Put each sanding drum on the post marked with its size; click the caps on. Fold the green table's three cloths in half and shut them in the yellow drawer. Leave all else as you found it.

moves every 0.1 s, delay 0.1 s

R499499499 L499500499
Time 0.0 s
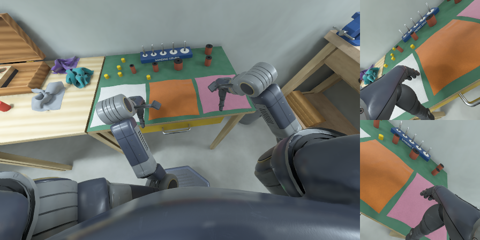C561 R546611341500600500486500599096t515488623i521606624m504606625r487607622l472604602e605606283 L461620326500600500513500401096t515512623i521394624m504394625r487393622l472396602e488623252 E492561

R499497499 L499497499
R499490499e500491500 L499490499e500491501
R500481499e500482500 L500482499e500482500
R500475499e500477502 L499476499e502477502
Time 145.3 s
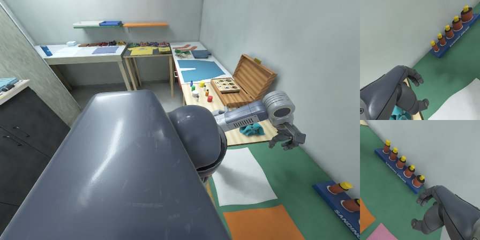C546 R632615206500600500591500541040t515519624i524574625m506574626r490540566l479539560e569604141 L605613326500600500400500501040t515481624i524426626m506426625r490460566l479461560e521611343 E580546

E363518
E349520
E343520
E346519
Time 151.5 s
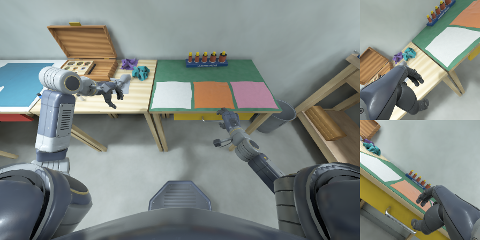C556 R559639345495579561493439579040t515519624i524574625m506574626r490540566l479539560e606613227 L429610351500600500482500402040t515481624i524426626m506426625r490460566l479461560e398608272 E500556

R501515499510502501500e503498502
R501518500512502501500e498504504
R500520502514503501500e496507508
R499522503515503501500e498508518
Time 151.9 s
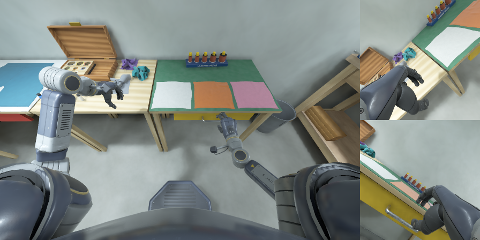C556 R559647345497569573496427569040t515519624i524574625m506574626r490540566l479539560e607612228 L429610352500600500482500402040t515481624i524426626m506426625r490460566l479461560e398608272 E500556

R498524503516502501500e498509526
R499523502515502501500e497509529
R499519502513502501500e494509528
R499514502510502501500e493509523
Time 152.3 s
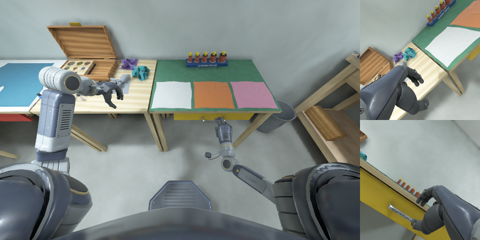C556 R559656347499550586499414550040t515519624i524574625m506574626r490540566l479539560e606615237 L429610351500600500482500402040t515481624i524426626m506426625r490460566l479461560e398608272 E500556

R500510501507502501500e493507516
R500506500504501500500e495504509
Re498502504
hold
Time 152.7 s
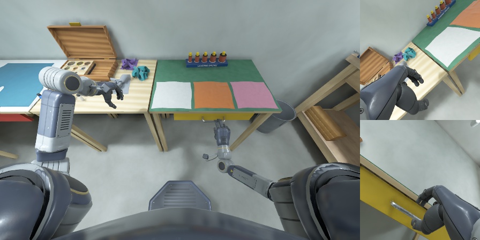C556 R559660348500542591500409542040t515519624i524574625m506574626r490540566l479539560e604618245 L429610351500600500482500402040t515481624i524426626m506426625r490460566l479461560e398608272 E500556

R501500499
hold
R500501502
R500502506
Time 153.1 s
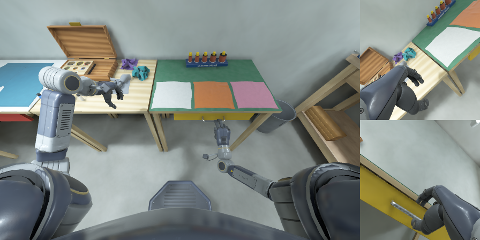C556 R559660348500542591500409542040t515519624i524574625m506574626r490540566l479539560e604618245 L429610351500600500482500402040t515481624i524426626m506426625r490460566l479461560e398608272 E500556

R500505510500501500500
R500507514
R500507516
R501507516
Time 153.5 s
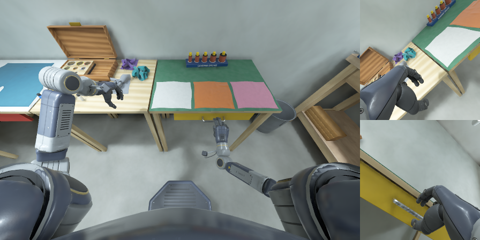C556 R559663354501542591500409542040t515519624i524574625m506574626r490540566l479539560e601620248 L429610351500600500482500402040t515481624i524426626m506426625r490460566l479461560e398608272 E500556

R501506513
R500504509
R500502504
hold
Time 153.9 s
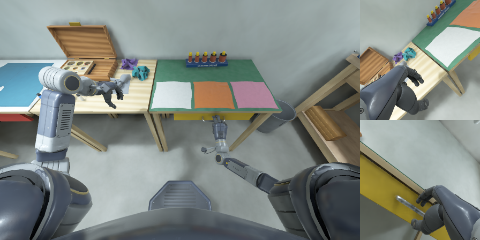C556 R559665359501542591500409542040t515519624i524574625m506574626r490540566l479539560e598622253 L429610351500600500482500402040t515481624i524426626m506426625r490460566l479461560e398608272 E500556

hold
Rt500505500i500495500m500495500
hold
Rt500505500i500495500m500494500
Rt500504500i500495500m500494500
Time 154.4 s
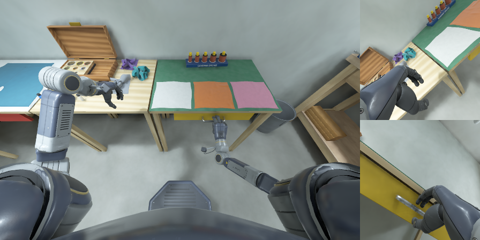C556 R559665359501542591500409542032t515523624i524570625m506570626r490540566l479539560e598622253 L429610351500600500482500402040t515481624i524426626m506426625r490460566l479461560e398608272 E500556

Rt500504500i500495500m500494500
Rt500504500i500495500m500494500
Rt500505500i500495500m500494500
Rt500505500i500495500m500494500
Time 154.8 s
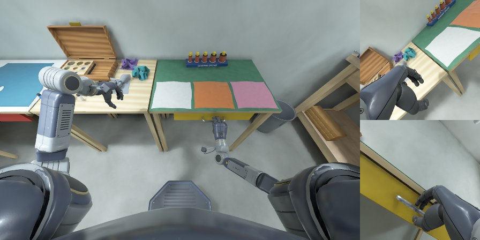C556 R559665359501542591500409542021t515528624i524564625m506563626r490540566l479539560e598622253 L429610351500600500482500402040t515481624i524426626m506426625r490460566l479461560e398608272 E500556

Rt500505500i500495500m500494500
Rt500505500i500495500m500494500
Rt500505500i500494500m500499499
Rt500505500i500494500
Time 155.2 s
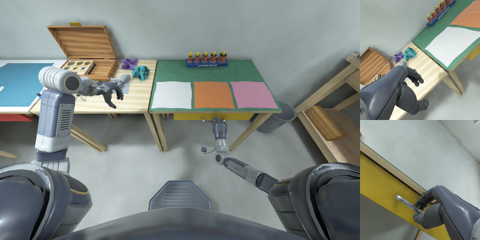C556 R559665359501542591500409542009t515534625i524558626m506557627r490540566l479539560e598622253 L429610351500600500482500402040t515481624i524426626m506426625r490460566l479461560e398608272 E500556

Rt500502499i499498499m500497498
Rt502517493i498492496m499488495r500500498l500501499
Rt504531485i496485492m498482491r500500497l500500497
Rt505539478i496480490m498478488l501500497
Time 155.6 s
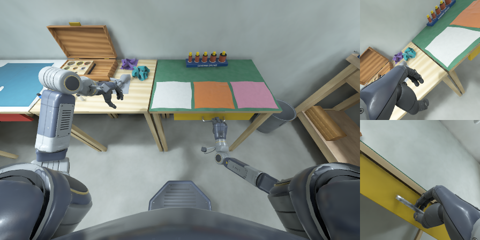C556 R559665359501542591500409542005t515536624i524556625m507556625r490540565l479539559e598622253 L429610351500600500482500402040t515481624i524426626m506426625r490460566l479461560e398608272 E500556

Rt505537480m497480489r500500497l501500497
Ri498486493m497486492r500500497l501501497
hold
Ri499486493r500500497l500500498
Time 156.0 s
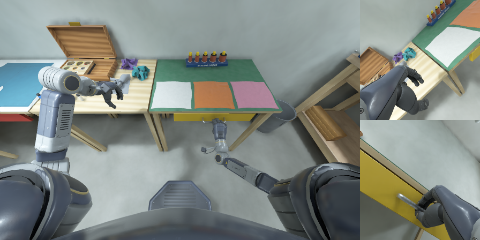C556 R559667359501543590500410543000t516542622i523549623m505547622r490540561l479540555e597622253 L429610351500600500482500402040t515481624i524426626m506426625r490460566l479461560e398608271 E500556

R499494498t504533481m499489493l500500498
R499494497i494486493r500501497l500500498
R500494493i496487494l500501498
R500495488i497486493m499489493
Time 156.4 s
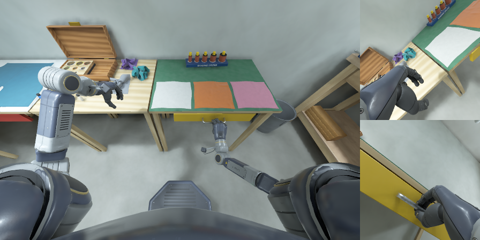C556 R559667359501543590500410543000t516542622i522549623m506545621r490541558l479540553e597622253 L429610351500600500482500402040t515481624i524426626m506426625r490460566l479461560e398608271 E500556

R500496481i498485493r499501498l500501499
R500497477l500501499e505497486
R500497477r500501499e505497486
R500498480m499488492r500502499e505497489
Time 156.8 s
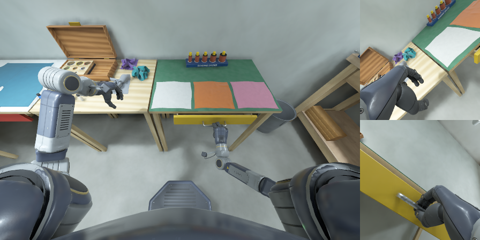C556 R559667351501542591500409542000t516542622i524549623m505545621r490542556l478541551e599622249 L429610351500600500482500402040t515481624i524426626m506426625r490460566l479461560e398608271 E500556

R500498484i495485492
R500498489
R500498493t505533482i495484492
Rm499489493
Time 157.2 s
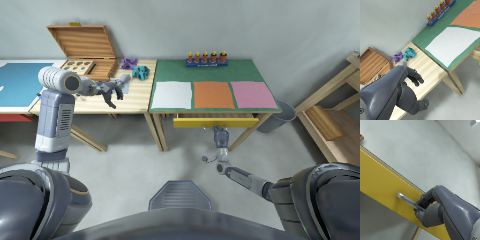C556 R559667346501542591500409542000t516543622i523549624m505544621r490543556l478542551e600621246 L429610351500600500482500402040t515481624i524426626m506426625r490460566l479461560e398608271 E500556

Ri496483491
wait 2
Ri496482490m499488492 B499500500
B498500500
Ri496481490 B496500500
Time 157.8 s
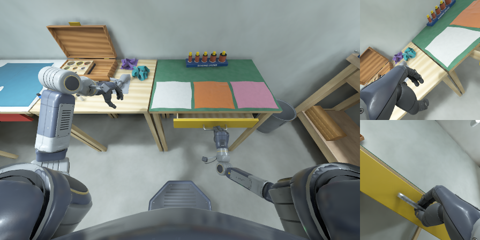C556 R559667346501542591500409542000t516543622i522550624m505544622r490543556l478542551e601620246 L429610351500600500482500402040t515481624i524426626m506426625r490460566l479461560e398608271 E500556

B495500500
B493500500
B492500500
B491500500
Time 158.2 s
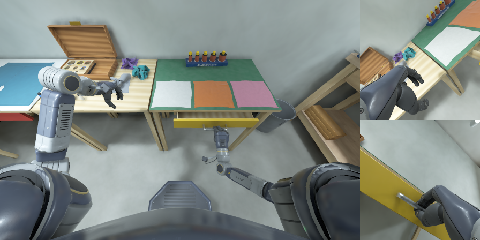C556 R559667346501542591500409542000t516543622i523549624m505544622r490543556l478542551e601620245 L429610351500600500482500402040t515481624i524426626m506426625r490460566l479461560e398608271 E500556

B491500500
R500498498 B490500500
B490500500
Rt505532482i495480489 B490500500
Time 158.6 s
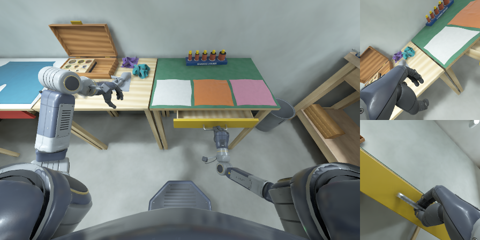C556 R559667346501542591500409542000t516543622i523549624m505544622r490543556l478542551e601620246 L429610351500600500482500402040t515481624i524426626m506426625r490460566l479461560e398608271 E500556

B490500500
B490500500
B491500500
B492500500
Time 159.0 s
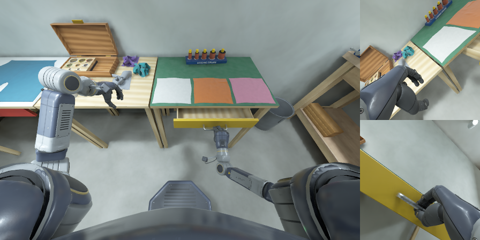C556 R559667346501542591500409542000t516543623i523549624m505544622r490543556l478542551e601620246 L429610351500600500482500402040t515481624i524426626m506426625r490460566l479461560e398608271 E500556

B493500500
B495500500
B496500500
B497500500
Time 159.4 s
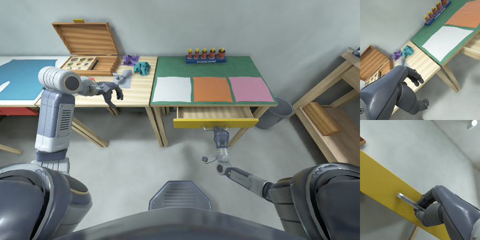C556 R559667346501542591500409542000t516542623i523549624m505544621r490543556l478542551e601620246 L429610351500600500482500402040t515481624i524426626m506426625r490460566l479461560e398608272 E500556

Rt505532483i495479488
B499500500
B498500500
B497500500
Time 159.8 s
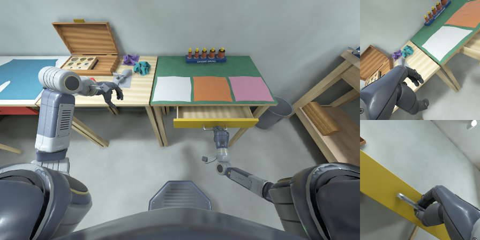C556 R559667346501542591500409542000t516542623i522549624m505544621r490543556l478542551e601620246 L429610351500600500482500402040t515481624i524426626m506426625r490460566l479461560e398608271 E500556

B496500500
B494500500
B492500500
B491500500
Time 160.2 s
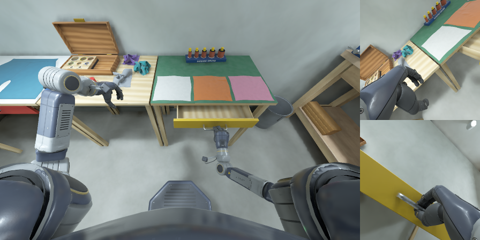C556 R559667346501542591500409542000t516542623i522549624m505544622r490543556l478542551e601620245 L429610351500600500482500402040t515481624i524426626m506426625r490460566l479461560e398608271 E500556

Ri495479487 B491501500
B491501500
Rt506532483 B490500500
Ri495479488 B490500500
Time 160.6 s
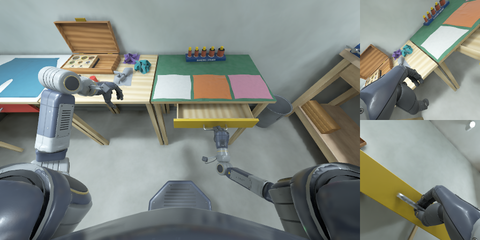C556 R559667346501542591500409542000t516542623i523548623m505543621r490543556l478542551e601620246 L429610351500600500482500402040t515481624i524426626m506426625r490460566l479461560e398608271 E500556

B490500500
B491500500
Ri495478487 B491500500
B492500500
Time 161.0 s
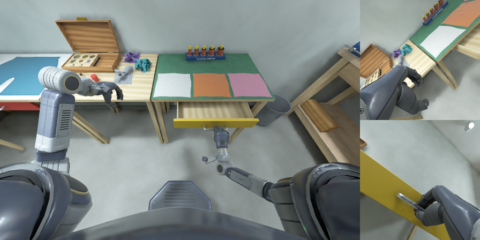C556 R559667346501542591500409542000t516542623i522549624m505543621r490543556l478542551e601620246 L429610351500600500482500402040t515481624i524426626m506426625r490460566l479461560e398608271 E500556

B493500500
B494500500
Ri495478487 B496500500
B497500500
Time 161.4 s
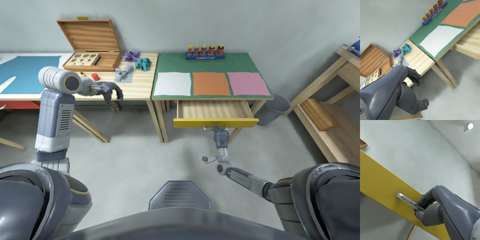C556 R559667346501542591500409542000t516542623i522549624m505543621r490543556l478542551e601620246 L429610351500600500482500402040t515481624i524426626m506426625r490460566l479461560e398608271 E500556

hold
B492500500
B479500500
Ri494477486 B465500500
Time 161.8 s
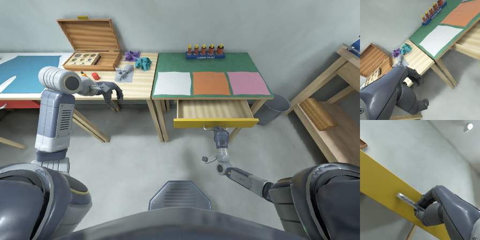C556 R559667346501542591501409542000t516542623i522549624m505543621r490543556l478542551e601620245 L429610351500600500482500402040t515481624i524426626m506426625r490460566l479461560e398608270 E500556

Rm499488492 B460500500
B465501500
B480501500
Rt507533482
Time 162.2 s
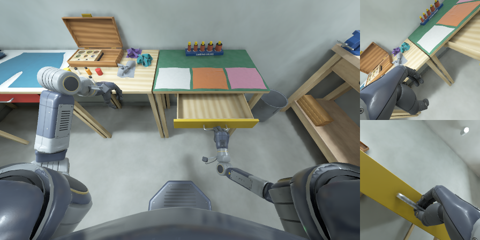C556 R559667347501542591500409542000t516541623i523548623m505543621r490543556l478542551e600620248 L429609351500600501482501402040t515481624i524426626m506426625r490460566l479461560e397608273 E500556

Ri494478486
Rt507534482
Ri494478486
hold
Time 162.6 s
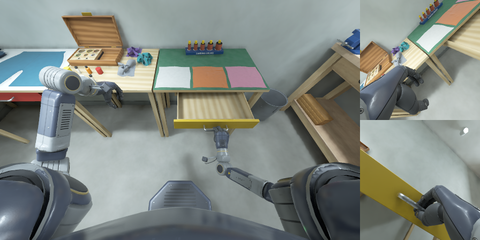C556 R559667346501542591500409542000t515542623i523547623m505541621r490543556l478542551e601620245 L429610351500600500482500402040t515481624i524426626m506426625r490460566l479461560e398608271 E500556

Rt508533482
hold
hold
hold
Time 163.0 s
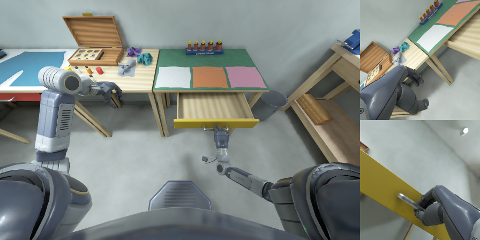C556 R559667346501542591500409542000t515542623i522547623m505541621r490543556l478542551e600621246 L429610351500600500482500402040t515481624i524426626m506426625r490460566l479461560e398608271 E500556

R500499499500500500500t507532483i494479487m499491493
Rt504516494i497489495m500495497
Rt500499500i499500500m500501500
Rt500498500i500501500m500502500
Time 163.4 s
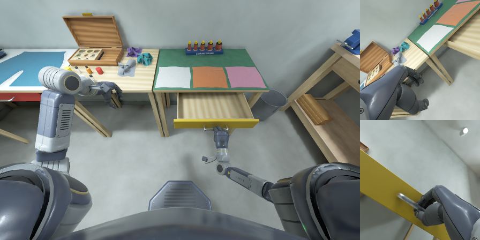C556 R559667346501542591500409542000t516541624i523548624m505541621r490543556l478542551e600621246 L429610351500600500482500402040t515481624i524426626m506426625r490460566l479461560e398608272 E500556

Rt500498500i500502500m500503500
Rt500497500i500503500m500504500
Rt499492500i501510501m500514502r500498502l500499501
Rt499483501i502519502m501520503r500499504l500499503
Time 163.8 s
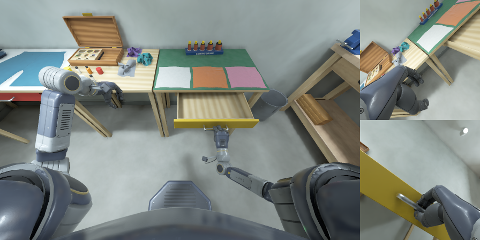C556 R559667347501542591500409542000t516538624i523551624m505545621r490543556l478541551e601621246 L429610351500600500482500402040t515481624i524426626m506426625r490460566l479461560e398608272 E500556

Rt499483501i500518501m501524504r500498507l501497504
Ri500514500m501518502l501499505
Ri500509500r500500504
Ri500508500r500500502l500500503
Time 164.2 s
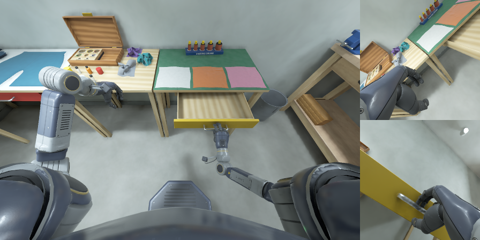C556 R559667346501542591500409542035t515521625i523569625m506571625r490541563l479539556e601621246 L429610351500600500482500402040t515481624i524426626m506426625r490460566l479461560e398608272 E500556

Ri500508501m500503501r500500502
Ri500508501m500503501l500500502
Ri501508501r500500502
Rr500499501
Rr500499501
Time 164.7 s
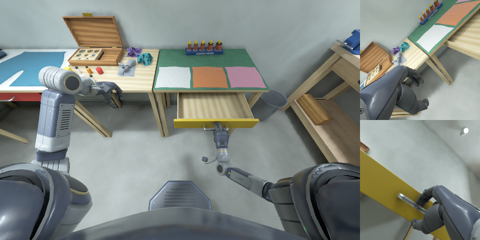C556 R559667346501542591500409542040t515519625i523573625m506575625r490541566l478539559e601621246 L429610352500600500482500402040t515481624i524426626m506426625r490460566l479461560e398608272 E500556

Ri501507501
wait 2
R501498498500498500500m500499500 L501500501
R501496495499496500500 L503501503
R502495491498493500500i501504500e514489496 L506502505
R504494487498489500500i500498500e512489482 L508503507
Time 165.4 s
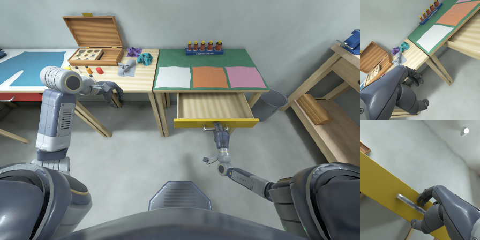C556 R559666345498543590499410543043t515519625i524579626m506575625r490540566l478539559e603619246 L430610352500600500482500402040t515481624i524426626m506426625r490460566l479461560e398608273 E500556

R505491485497487500500i500495500e508490469 L509503509
R504489484496487499500e510487471 L510503511
R503486489493490498500i499497500e514482479 L510504512500499500500
R503484495488495497500e517478485 L511505512
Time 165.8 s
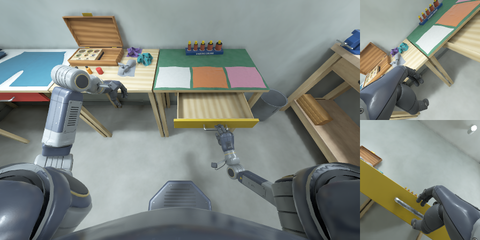C556 R560663339483547587490412546041t515519625i524576626m506574625r490540566l478539559e608614236 L433612357500600500482500402040t515481624i524426626m506426625r490460566l479461560e399607276 E500556

R502481499485498497500e519475490 L511505512
R500480501484499496500e516477493 L510505512
R500479502485500496500e510483492 L510505512
R500480501485500496500e501493485 L510504512
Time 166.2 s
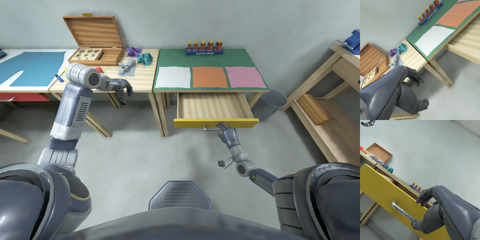C556 R561656338482565574484424563040t515519625i523575626m506574625r490540566l478539559e615604230 L438614362500600500483500401040t515481624i524426626m506426625r490460566l479461560e401606280 E500556

R500482501487499496500e500496488 L509503510
R499484500490498497500e507491502 L507503507501499500500
R498487500492499498500e519478520 L506502506
R499489501491499498500e528463537 L506502507
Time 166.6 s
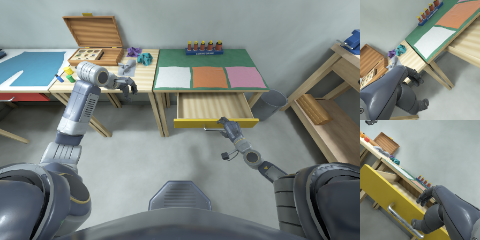C556 R561648338485579559479439576040t515519625i523575626m506574625r490540566l478539559e617600227 L442616367500600500483500401040t515481624i524426626m506426625r490460566l479461560e403606284 E500556

R500487502489500497500 L507503509500500500500
R499483503486500496500 L510505510
R495483508486500496500 L510505511
R490485515488501497500 L510504512
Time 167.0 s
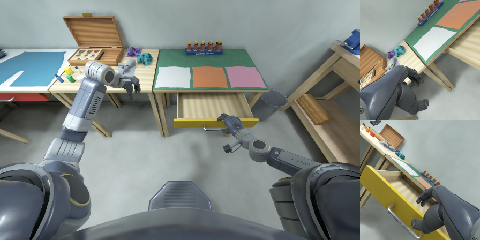C556 R560643339488589545476454585040t515519625i523575626m506574625r490540566l478539559e629577248 L445618371500600500484500401040t515481624i524426626m506426625r490460566l479461560e405605287 E500556

R484488523490502498500 L510504512
R478490529492502498500 L510504512500499500500
R475491532494503498500 L510505512
R475491533494503499500 L510504511
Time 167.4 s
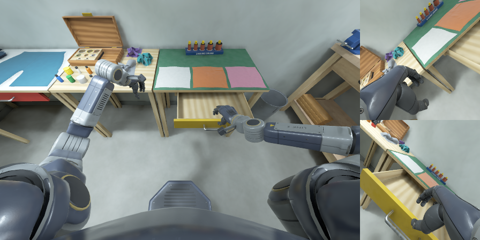C556 R554638348492595530476469592040t515519625i523575626m506574625r490540566l478539559e624557276 L450620377500600500484500401040t515481624i524426626m506426625r490460566l479461560e408603292 E500556

R475491533493503499500e462470547 L510504511
R474491533494502499500e457469543 L510504512
R474491533494502498500e456473536 L510505512
R475490533494503498500e462484528 L510504511501499500500
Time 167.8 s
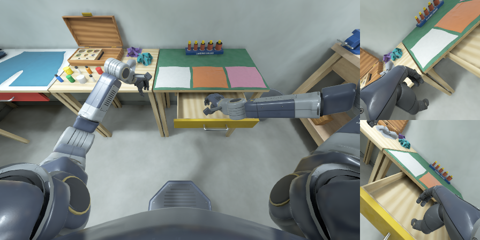C556 R543634363495598521479478595040t515519625i523575626m506574625r490540566l478539559e608544297 L455622382500600500484500401040t515481624i524426626m506426625r490460566l479461560e412602296 E500556

R475490533494503499500e468497523 L511504511
R475491533494503499500e470502521 L511504512
R476492533493503499500e466504521 L511505512
R476492532493502499500e465504519 L510504511
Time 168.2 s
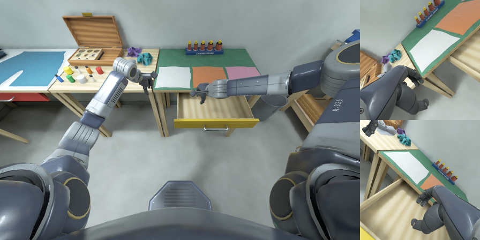C556 R532631378498599512483488598040t515519625i523575626m506574625r490540566l478539559e593541308 L460625388500600500485500401040t515481624i524426626m506426625r490460566l479461560e416600300 E500556

R478492528495502499500 L509503510
R481493523496502499500 L507502508
R487495517497501499500 L506502505
R491496511498501499500 L505501503500499500500
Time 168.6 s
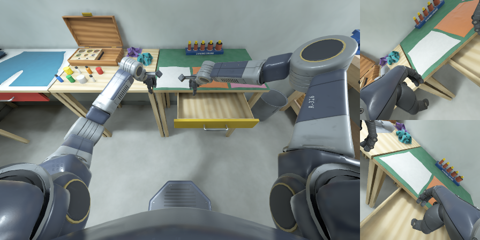C556 R523628391499600502486498599040t515519625i523575626m506574625r490540566l478539559e580543315 L464627393500600500485500401040t515481624i524426626m506426625r490460566l479461560e420599303 E500556

R495498505499501500500 L503500501
R499499501
hold
hold
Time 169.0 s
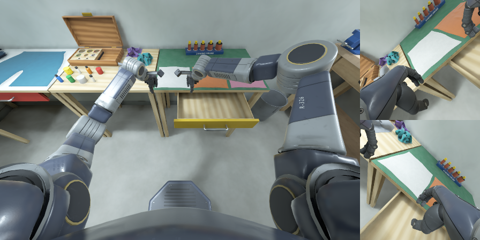C556 R520627394500600500487500599040t515519625i523575626m506574625r490540566l478539559e577546317 L465627394500600500486500401040t515481624i524426626m506426625r490460566l479461560e421598304 E500556

hold
Re507518501
Re512530501
Re510532501
Re509532499
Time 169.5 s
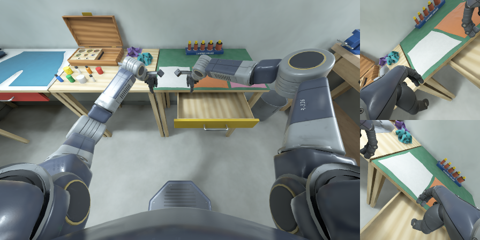C556 R520627394500600500487500599040t515519625i523575626m506574625r490540566l478539559e580551317 L465627394500600500486500401040t515481624i524426626m506426625r490460566l479461560e421598304 E500556

Re506534498 L500500499e502500501
Re503534498 Le500498501
Re500534497
Re497533497
